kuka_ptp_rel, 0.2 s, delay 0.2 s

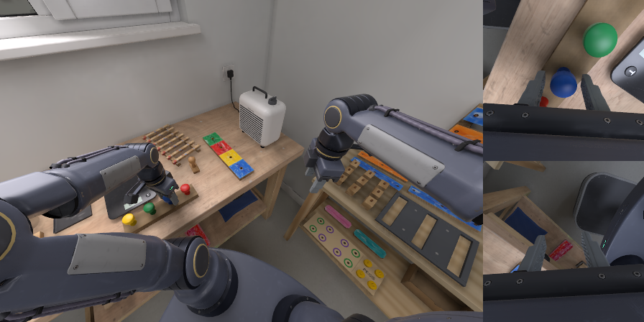R joints -40 18 -4 91 -15 84 -71, 382 -51 181, 0 0 -100, -94 -34 0, 50. L joints 22 -18 -14 128 -24 60 -26, 209 392 48, 0 0 -100, 1 100 0, 50. Torso joints 443. Base. Camera 44 32 575, 62 26 -74, 39 -92 0

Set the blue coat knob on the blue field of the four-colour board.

L: PTP_REL {A1 0.02, A2 0.10, A3 -0.09, A4 0.03, A5 0.00, A6 -0.09, A7 -0.08}
L: GRIP(0.1)
